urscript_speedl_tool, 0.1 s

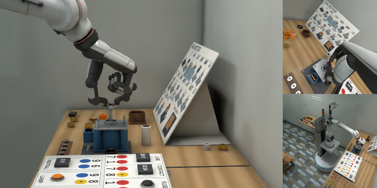R -81 263 1190, -3 100 6, 88 0 47, 9, tips 24 45 155, 25 86 156, 9 64 89, -14 60 80, -31 59 72. Base. Camera 390, 0 19 98, 100 0 0

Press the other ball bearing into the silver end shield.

speedl(in_tool([-0.002, -0.001, -0.012, 0.00, 0.00, 0.00]), a=5)
rq_move(255)
set_thumb([-0.015, -0.085, 0.034])
set_index([-0.023, 0.076, 0.042])
set_middle([0.000, 0.000, 0.000])
set_ring([-0.001, 0.014, -0.002])
set_little([0.000, 0.000, 0.000])
set_base([0.000, 0.000, 0.00])
